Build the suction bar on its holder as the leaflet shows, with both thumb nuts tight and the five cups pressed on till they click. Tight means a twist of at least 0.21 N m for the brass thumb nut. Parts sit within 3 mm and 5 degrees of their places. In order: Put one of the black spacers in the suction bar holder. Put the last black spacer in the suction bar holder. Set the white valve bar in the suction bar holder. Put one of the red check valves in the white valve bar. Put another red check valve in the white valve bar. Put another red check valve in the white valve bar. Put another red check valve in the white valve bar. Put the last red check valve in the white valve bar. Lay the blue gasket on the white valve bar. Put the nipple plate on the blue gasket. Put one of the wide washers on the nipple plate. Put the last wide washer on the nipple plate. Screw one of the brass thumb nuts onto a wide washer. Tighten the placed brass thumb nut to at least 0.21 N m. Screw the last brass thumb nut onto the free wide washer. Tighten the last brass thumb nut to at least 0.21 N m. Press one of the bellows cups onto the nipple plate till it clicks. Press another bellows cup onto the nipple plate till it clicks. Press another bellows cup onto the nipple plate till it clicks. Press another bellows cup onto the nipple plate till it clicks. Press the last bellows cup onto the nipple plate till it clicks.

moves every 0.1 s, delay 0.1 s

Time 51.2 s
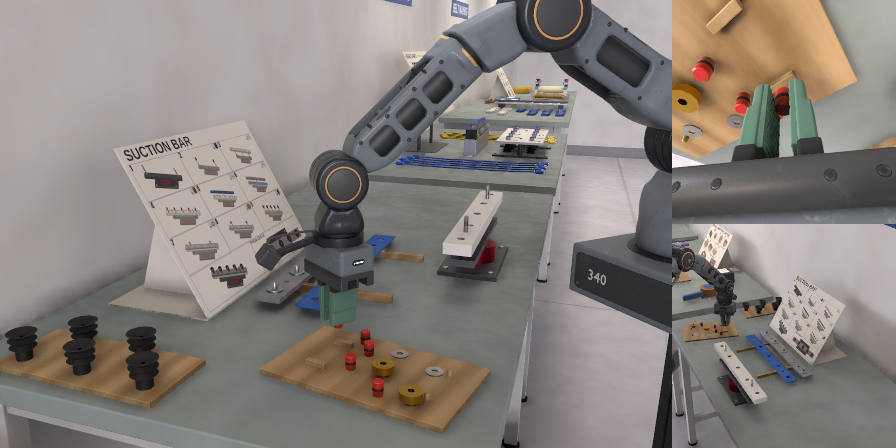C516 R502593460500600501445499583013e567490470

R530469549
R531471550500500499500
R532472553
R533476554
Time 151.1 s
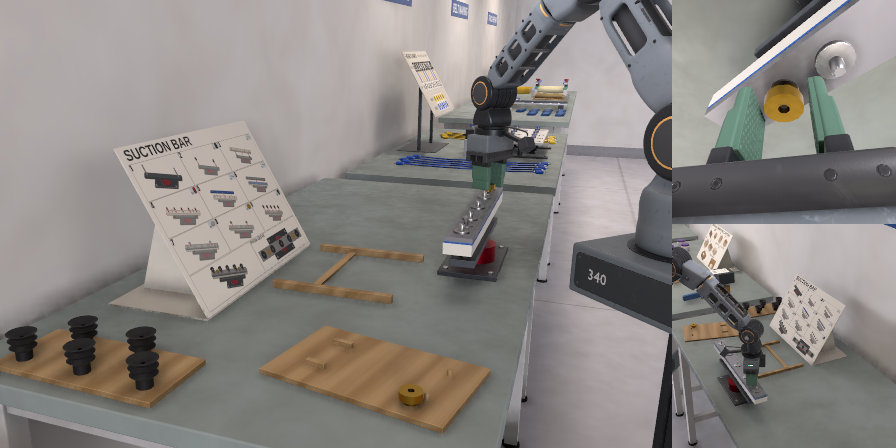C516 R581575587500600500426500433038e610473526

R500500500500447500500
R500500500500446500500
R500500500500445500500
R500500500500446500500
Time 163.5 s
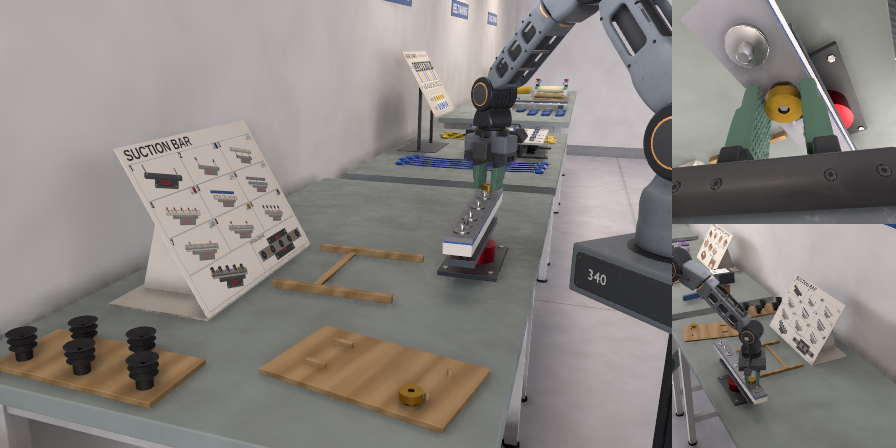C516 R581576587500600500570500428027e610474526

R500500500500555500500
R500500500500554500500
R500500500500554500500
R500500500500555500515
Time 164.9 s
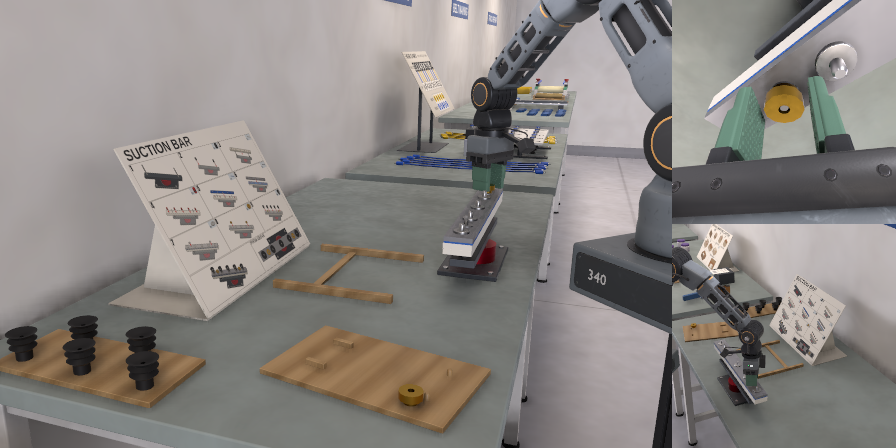C516 R581576587500600500425500434038e610474526

R500500500500446500500
R500500500500445500500
R500500500500446500500
R500500500500446500500
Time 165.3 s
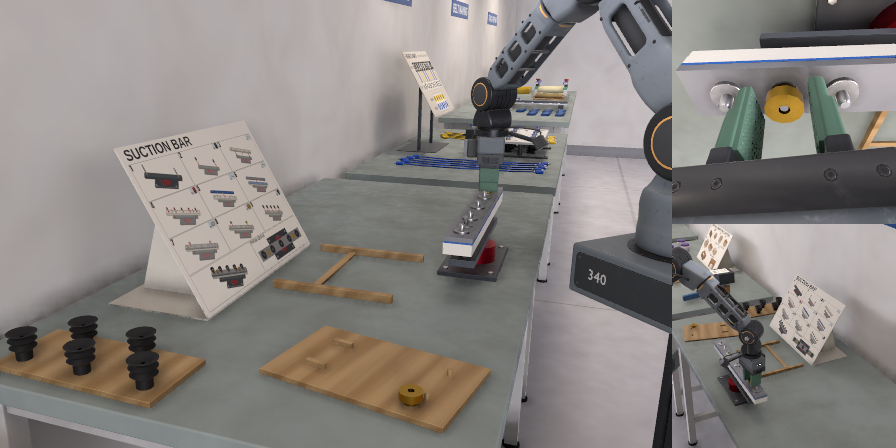C516 R581576587500600500490500401038e610474526

R500500500500446500500
R500500500500446500500
R500500500500445500500
R500500500500445500500
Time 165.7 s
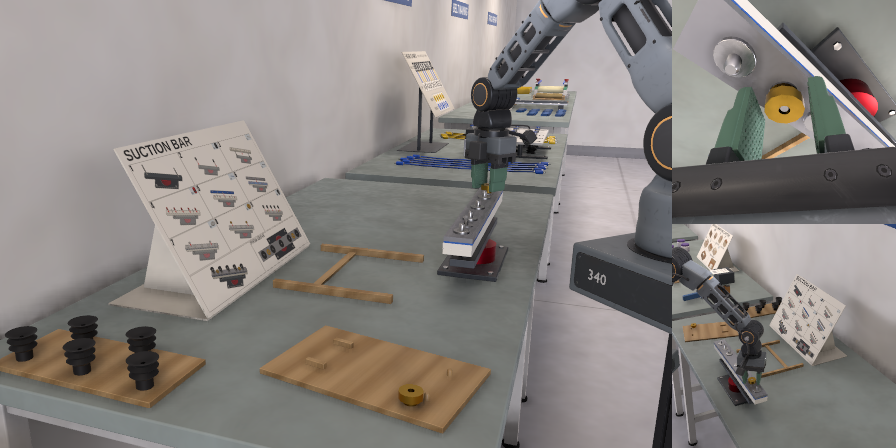C516 R581576587500600500565500424038e610474526

R500499500500445500500
R500499500500446500500
R500500500500445500500
R500500500500445499500
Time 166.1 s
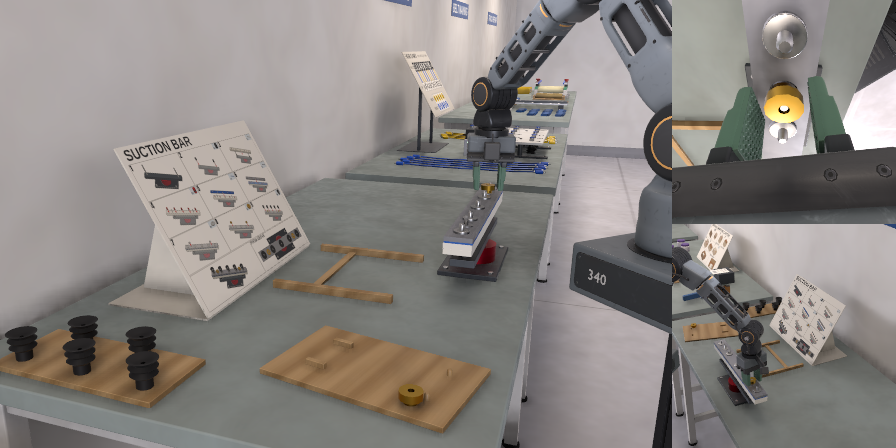C516 R581576587500600500600500496038e610474526

R500500500500446499500
R500500500499445500500
R500500500499446500500
R500500500500446500500
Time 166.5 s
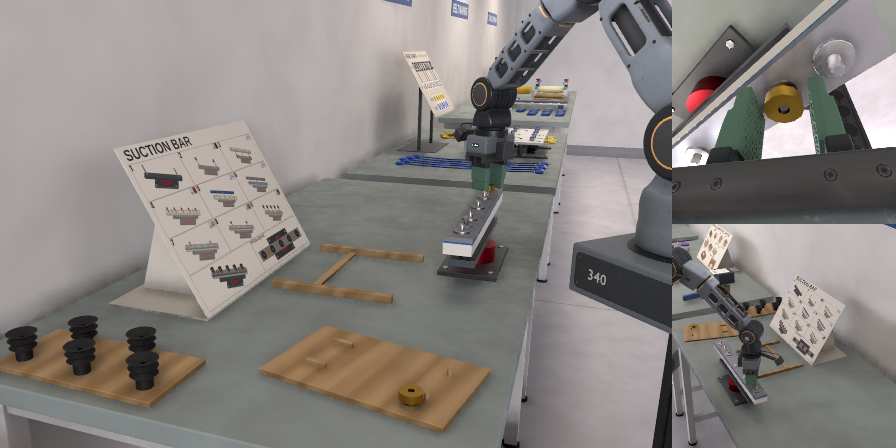C516 R581576587501600499571500570038e610474526

R499500499500445500500
R500500499500446500500
R500500500500445500500
R500500500500445500500
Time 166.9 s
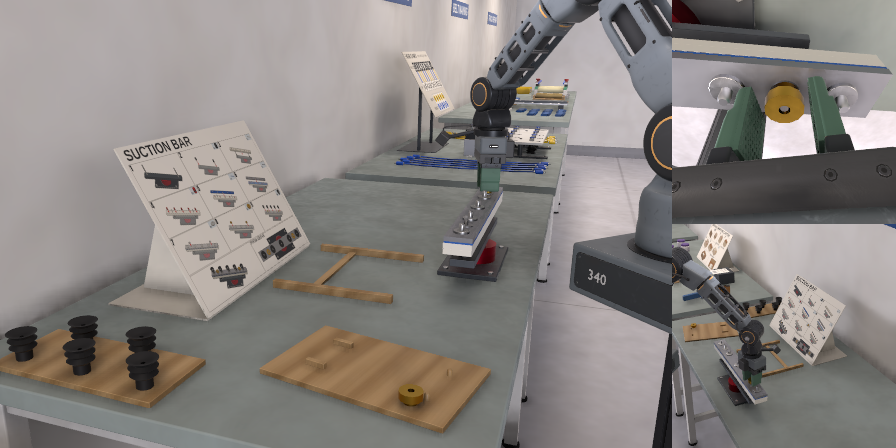C516 R581576587501600499498501600038e609474526

R500500500500446500500
R500500500500445500500
R500500500500446500500
R500500500500446500484
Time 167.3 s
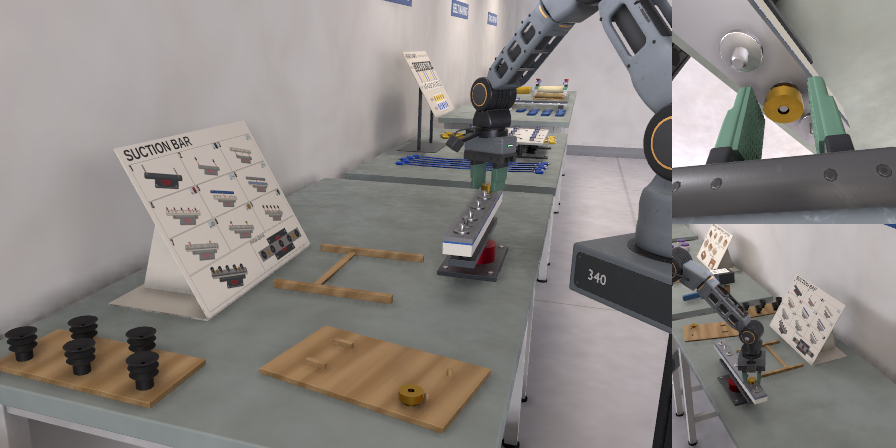C516 R581576587501600500425501566038e609474526

R500500500500445500500
R500500500500450500500
R500500500500468500500
R500499500500488500500
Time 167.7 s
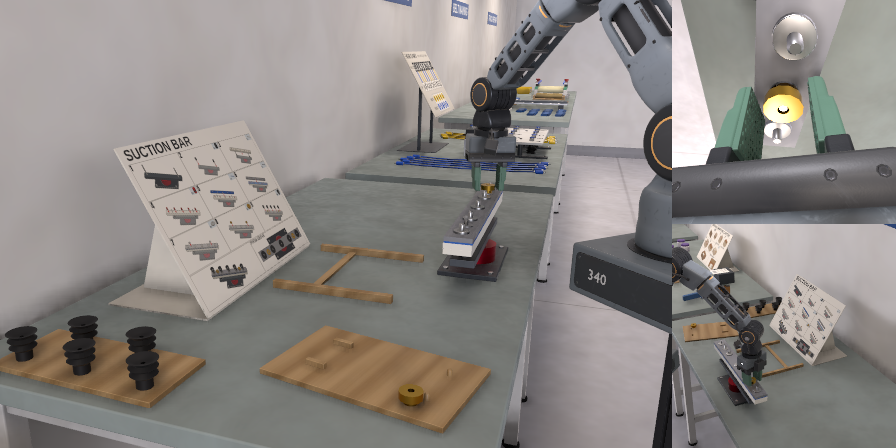C516 R581576587501600500400501494036e609474526

hold
hold
R500499500500501500493
R500499500500500500504
hold
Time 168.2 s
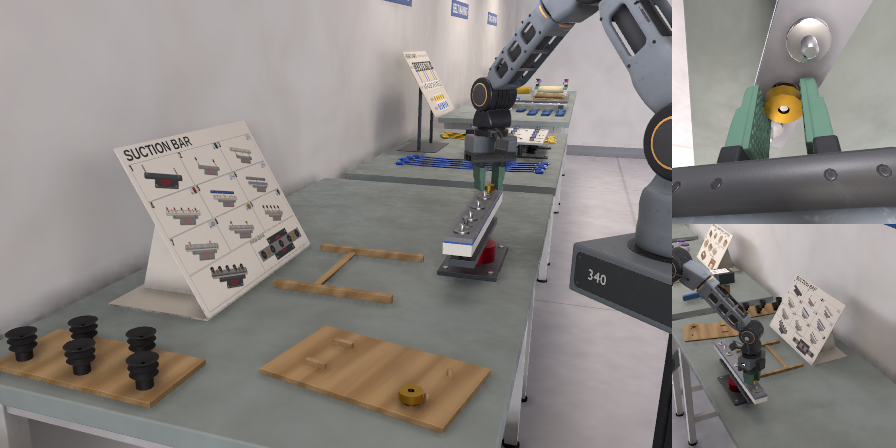C516 R581576587501600500401501483027e610474526

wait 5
R500498500500523500500
R500499500500546500500
R500499500500554500500
R500499500500554500500
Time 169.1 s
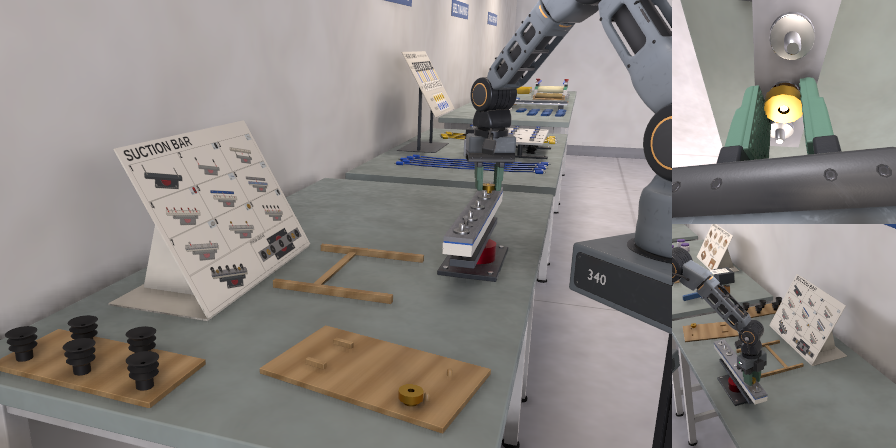C516 R581576587501600500401501517027e610474526

R500499500500554500500
R500498500500555500500
R500498500500555500500
R500499500500555500500
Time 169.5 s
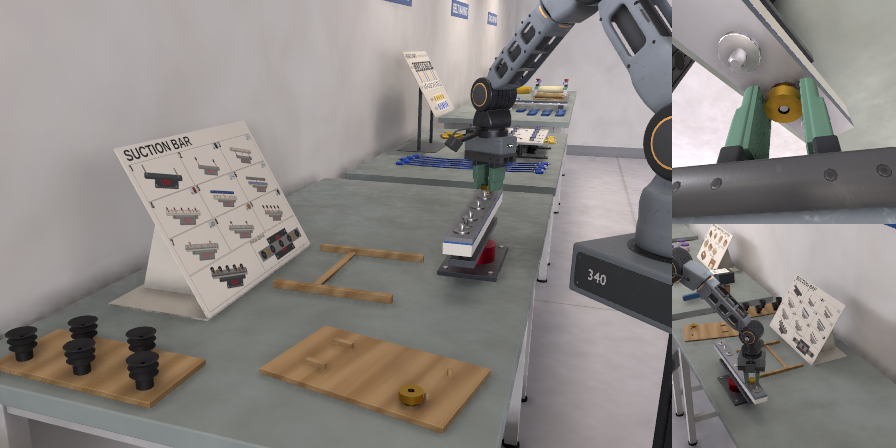C516 R581576587501600499453501588027e610474526

R500499500500554500500
R500499500501554500500
R500499500501554500500
R500499500500554500500
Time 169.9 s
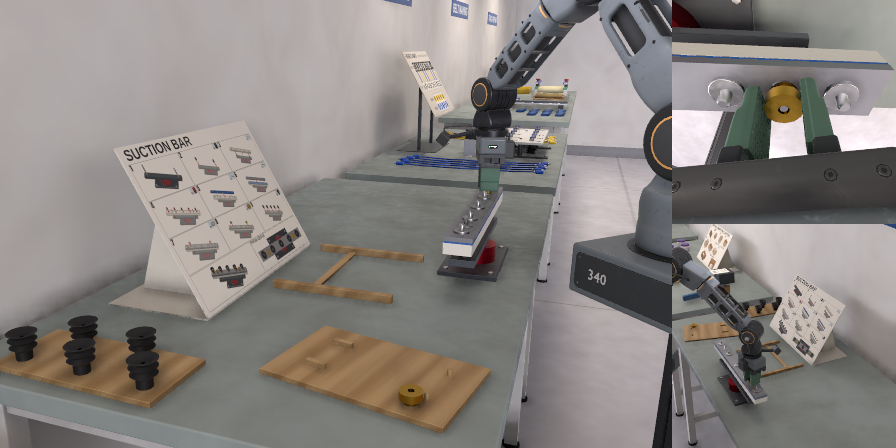C516 R581576587500600499523500597027e610474526

R500499500500555500500
R500499500500555500500
R500499500500555500500
R500499500500555500500
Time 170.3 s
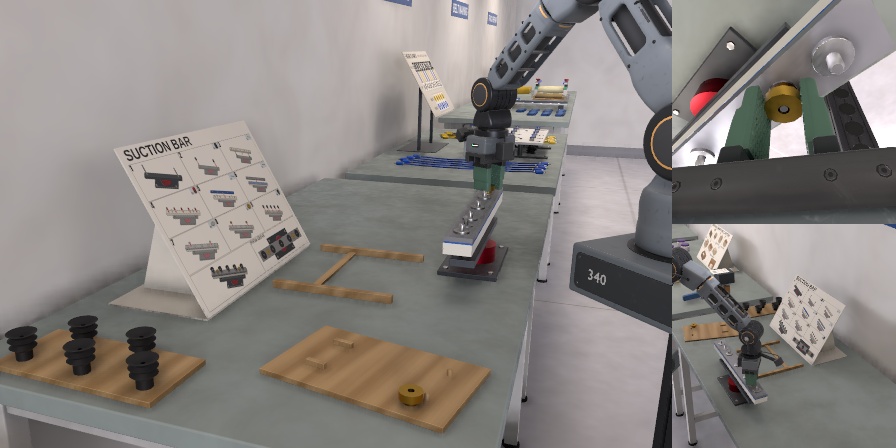C516 R581576587500600500586500551027e610474526

R500499501500554500500
R500499501500555500500
R500499501500555500500
R500499501500555500500
